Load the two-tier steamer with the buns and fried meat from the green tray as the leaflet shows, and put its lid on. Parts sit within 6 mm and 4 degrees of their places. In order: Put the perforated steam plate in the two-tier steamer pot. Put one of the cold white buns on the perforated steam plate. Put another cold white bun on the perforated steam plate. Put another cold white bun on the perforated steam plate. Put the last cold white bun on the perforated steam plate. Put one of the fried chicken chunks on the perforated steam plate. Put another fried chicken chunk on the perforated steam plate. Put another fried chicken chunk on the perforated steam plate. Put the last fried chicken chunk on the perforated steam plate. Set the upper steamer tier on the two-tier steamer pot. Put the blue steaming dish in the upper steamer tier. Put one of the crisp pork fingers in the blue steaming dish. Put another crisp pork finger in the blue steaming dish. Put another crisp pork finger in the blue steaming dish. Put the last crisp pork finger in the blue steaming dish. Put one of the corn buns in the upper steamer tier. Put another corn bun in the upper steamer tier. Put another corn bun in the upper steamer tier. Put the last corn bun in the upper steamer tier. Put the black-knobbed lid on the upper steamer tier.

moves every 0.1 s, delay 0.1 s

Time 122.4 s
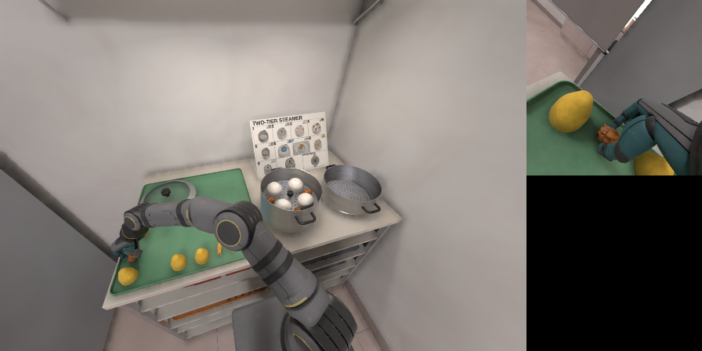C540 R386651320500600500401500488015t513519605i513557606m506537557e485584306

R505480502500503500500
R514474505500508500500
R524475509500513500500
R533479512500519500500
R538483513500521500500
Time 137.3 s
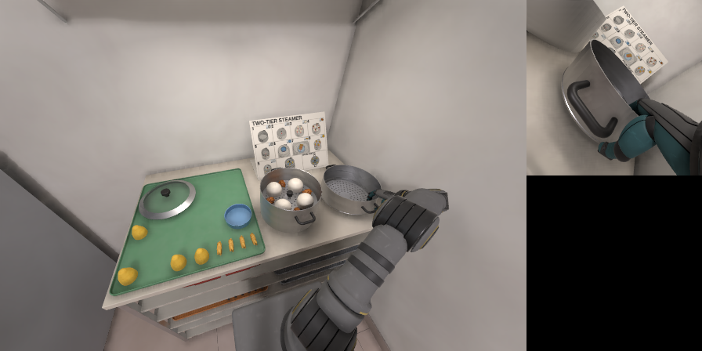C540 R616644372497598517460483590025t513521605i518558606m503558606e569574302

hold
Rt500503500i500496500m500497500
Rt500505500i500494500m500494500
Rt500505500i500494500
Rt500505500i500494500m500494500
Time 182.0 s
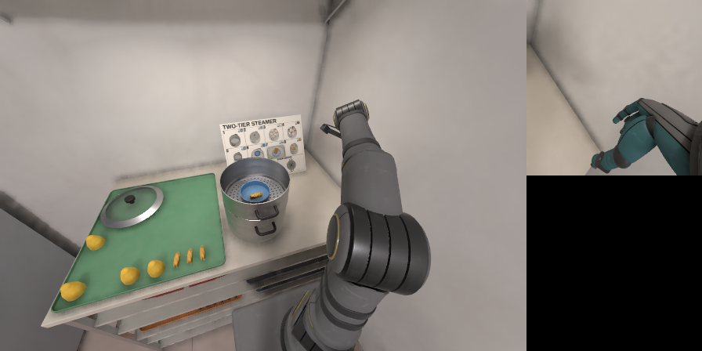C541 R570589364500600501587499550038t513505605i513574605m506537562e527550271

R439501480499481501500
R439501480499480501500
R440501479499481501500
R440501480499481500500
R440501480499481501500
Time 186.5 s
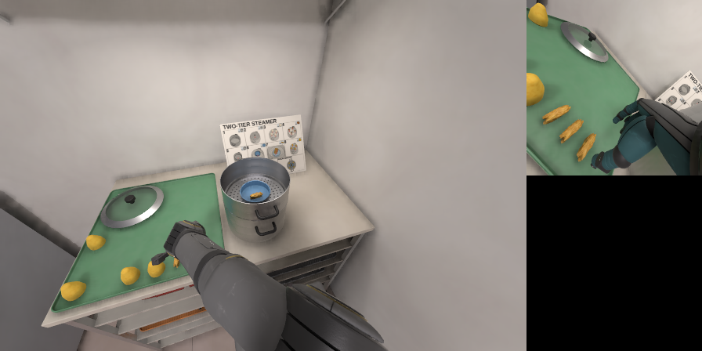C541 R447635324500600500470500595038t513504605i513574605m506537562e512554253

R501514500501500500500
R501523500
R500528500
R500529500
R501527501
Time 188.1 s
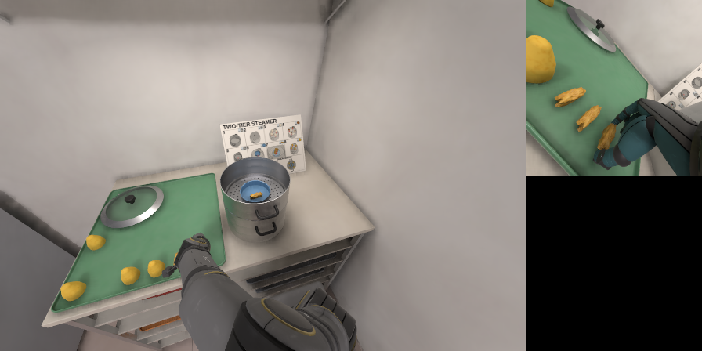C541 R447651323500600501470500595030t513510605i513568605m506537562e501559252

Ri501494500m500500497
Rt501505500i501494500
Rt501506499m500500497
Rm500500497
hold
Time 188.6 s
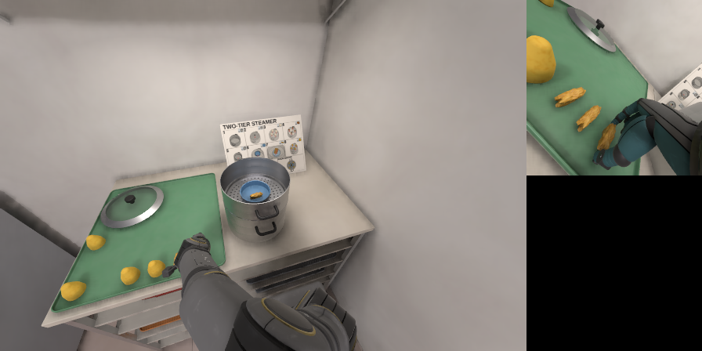C541 R447651323500600501470500595030t513509605i513567606m506537559e501559252

hold
R501490501
R501479501500499500500
R503464504500497500500t500505500m500500499
R506454507500494500500
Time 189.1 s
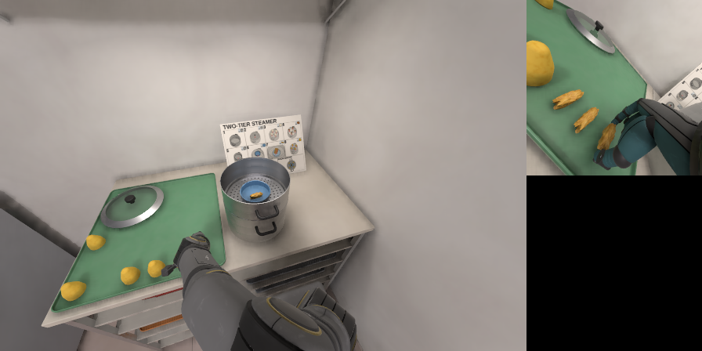C541 R447646323500600501469499595030t513509604i513567606m506537557e506556252

R511445511500490500500e544484512
R516443514500486500500e543488508
R519442516499483500500e537493502
R519441517499482500500
R518439518500482500500
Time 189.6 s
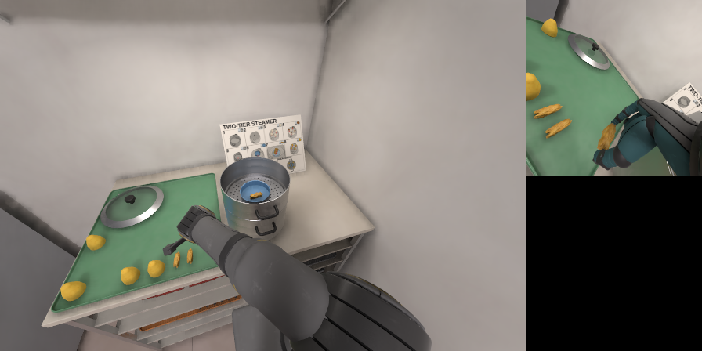C541 R452625328500600501455499589030t513509604i513567606m506537556e521552255

R518439518500482500500
R519441519500482500500
R520445519500481500500
R521458521500480499500
R522473521500478499500
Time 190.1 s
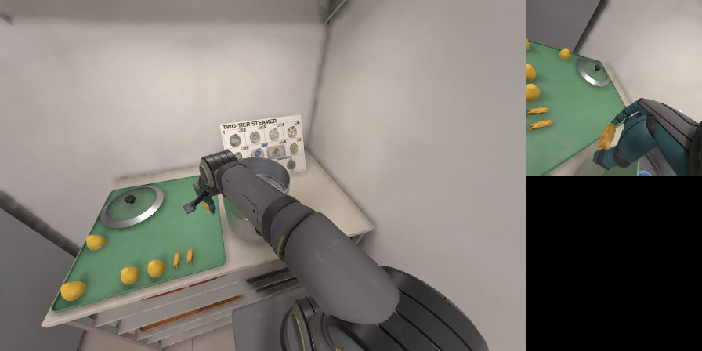C541 R461596336499600500429499571030t513509604i513567606m506537556e529551257

R523487522499478499500
R523495522500478500500
R523500523500478500500
R523502523500477500500
R523505522500477500500
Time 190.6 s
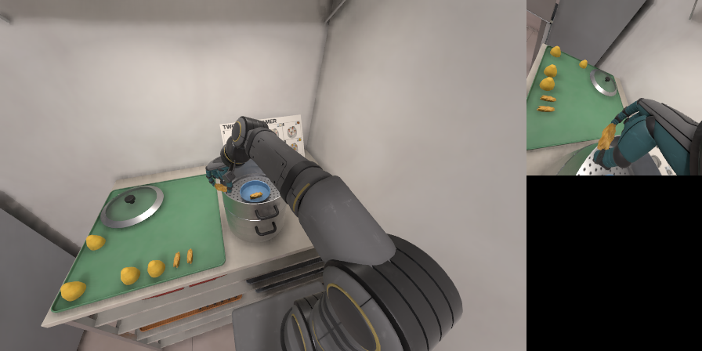C541 R471591346500600500410500543030t513509604i513567606m506537556e528550267

R523509522500478500500
R523515522500478500500
R522519522500478500500
R522521522500478500500
R523521522500478500500
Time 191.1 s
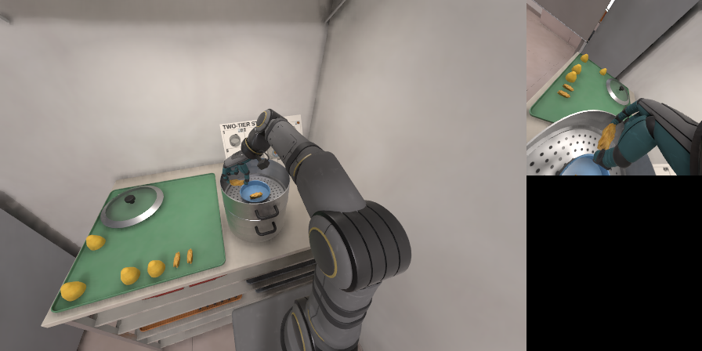C541 R480596354500600500401500512030t513509604i513567606m506537556e527551279

R522520521499478500500
R521520520500480500500
R518518517500482500500
R515516514500486499500
R510514510500490499500
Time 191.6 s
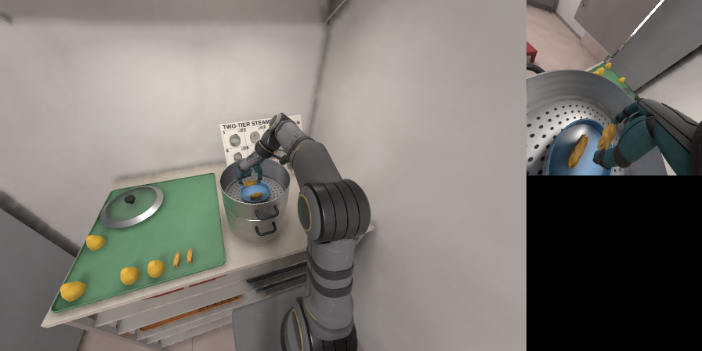C541 R490605363500600500402500480030t513509604i513567606m506537556e526556294

R506513506
R502509502
hold
R500501500500500500500
hold
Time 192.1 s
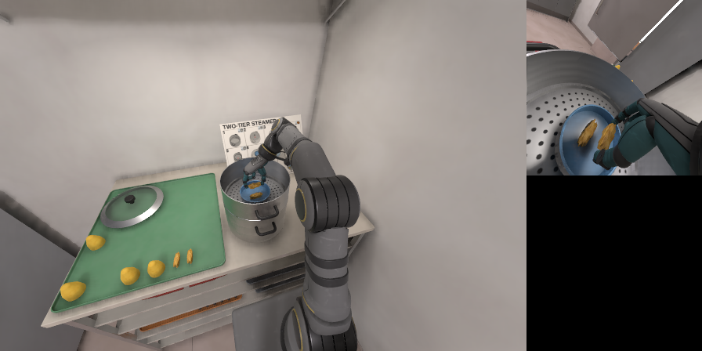C541 R493610365500600500404500471030t513509604i513567606m506537556e526558299

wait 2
R501506501
R500512501
R500516501
R500516500
R501514500
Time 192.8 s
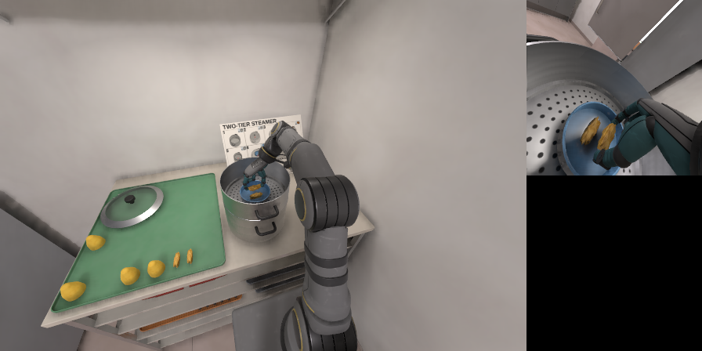C541 R492613366500600500404500471030t513509604i513567606m506537556e526558299

R501511500t501504500i500496499
R500506501t500501500i500499500
R500503500t500499500i500501500
Rt500499500i500502500
Rt500498500i500502500
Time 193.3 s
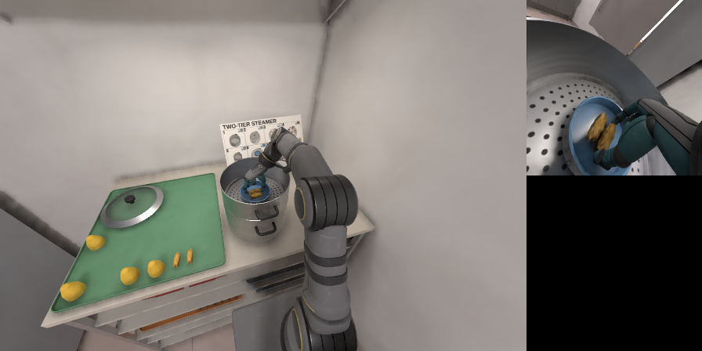C541 R492618366500600500404500471032t513508604i513568606m506537556e526558300

Rt500498500i500502500
Ri500502500
Rt499500500i500502500m500500503
Rt500501500m500500505
hold
Rm500500503
Rm500500502
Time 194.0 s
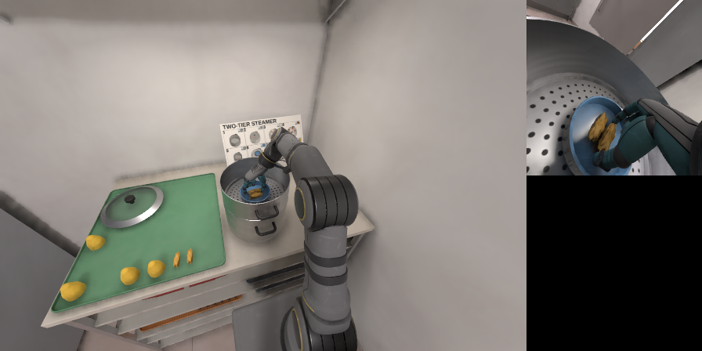C541 R492618365500600500404500471034t513507604i513571605m506536560e526558300

R500498501
R500490500
R499479500500501500500t500497500i500503500
R493465498500504500500
R486456496499508500500
R476451493498514500500
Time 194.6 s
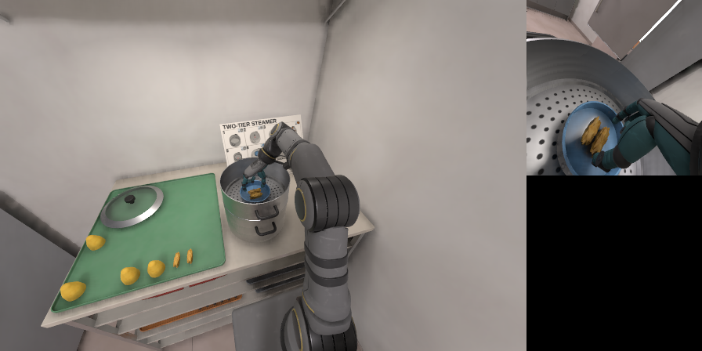C541 R492612365501600500404501473037t513506604i513573606m506536562e526558299

R469453491498518500500
R465462489498521500500
R464474487498522501500
R464486486498523501500
R465494485498523501500
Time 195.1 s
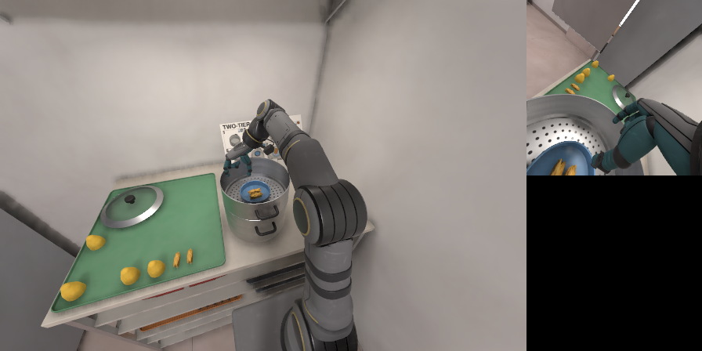C541 R477592361500600497400500503038t513505604i513574605m506536562e524554289

R467498483498523500500
R468500482498523501500
R469501481499522501500
R469504481499522501500
R470509480499522501500
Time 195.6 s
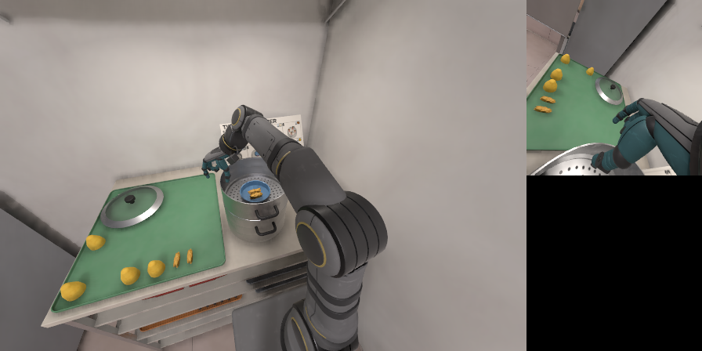C541 R463592354498600494406500535038t513505604i513574605m506536562e524551280

R470514478498523502500
R471521477498523502500
R472526476498523502500
R473531475499522501500
R474534474499522501500
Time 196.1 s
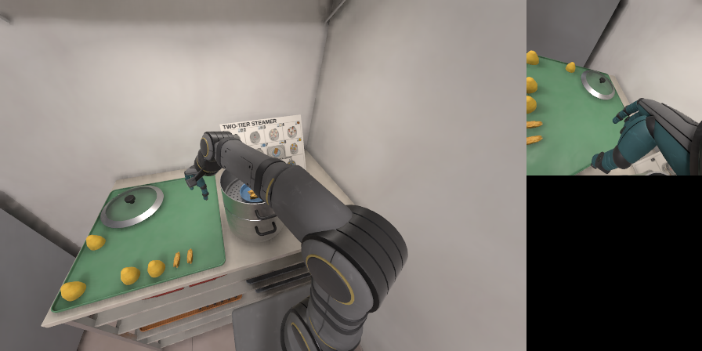C541 R449599344494600493424500565038t513505604i513574605m506536562e525550273

R475535473499522502500
R475535472499523502500
R476535471499523503500
R477535470499523502500
R478535470499523502500
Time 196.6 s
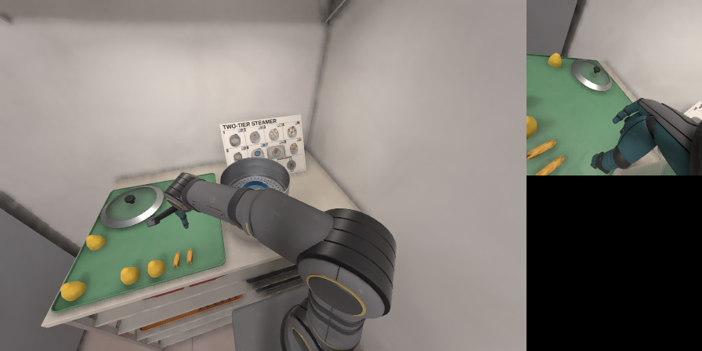C541 R437615332490599494451500587038t513505604i513574605m506536562e522550272

R480533471499522502500
R482530476500519503500
R487526481500515502500
R492522488500509501500
R496518494
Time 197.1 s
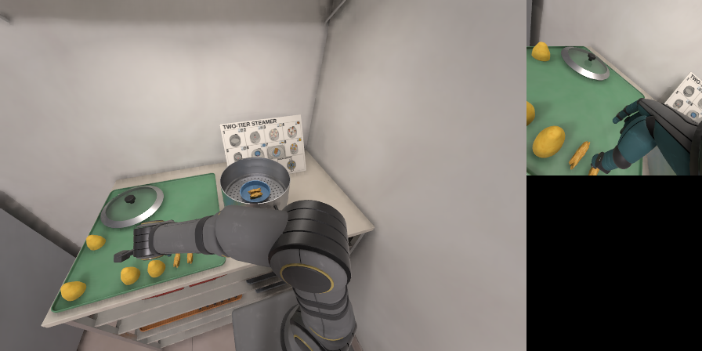C541 R428631319485599497481500598038t513505604i513574605m506536562e512553279

hold
R501504500500501501500
R501500501
hold
hold
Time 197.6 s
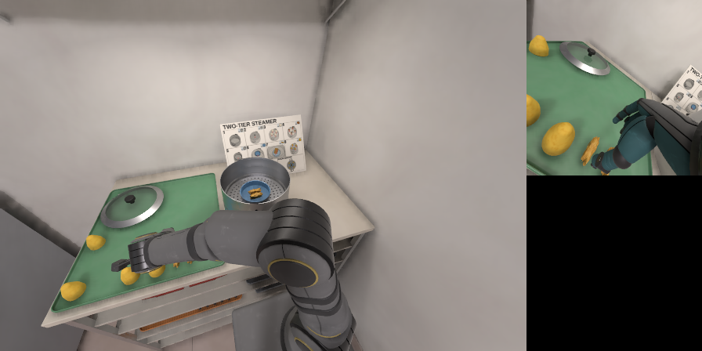C541 R427634318484599498484499599038t513505604i513574605m506536562e511554279

hold
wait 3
R501507500
R501514500
R501524500
R501528501499500499500
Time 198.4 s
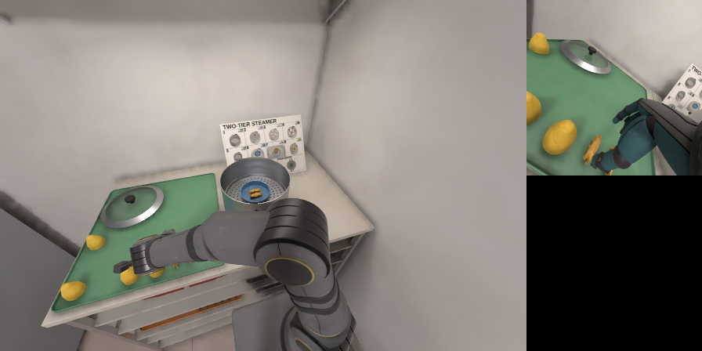C541 R427637318484599498484500599038t513505604i513574605m506536562e510554280

R501529501
R501527500
R501521500
R501515500
R501507501
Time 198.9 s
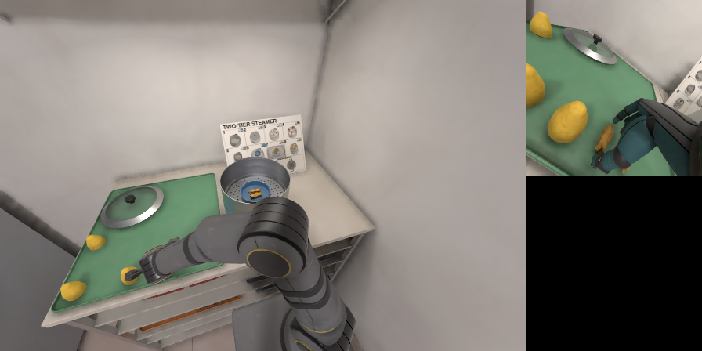C541 R427649318485599497484501599038t513505604i513574605m506536562e504557283

R501503501
hold
Rt500503500i500498500
Rt500509500i500492500
Rt500512500i500489500
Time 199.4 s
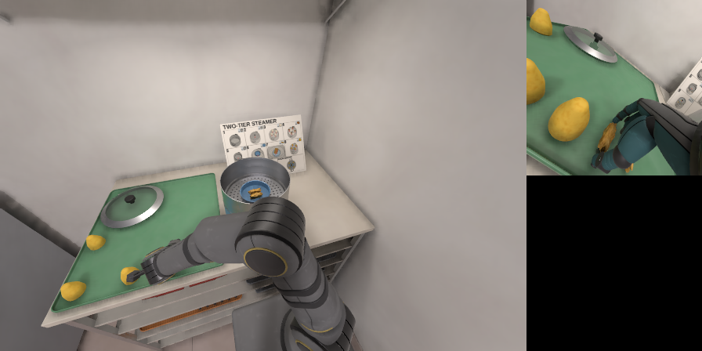C541 R427651318485599497484501599036t513506604i513573605m506536562e503558284

Rt500501500i500499500
Rt500503500i500497500m500500499
Rt500504500i500496500m500500497
Ri500495500
Rt500506499i500495499m500500497
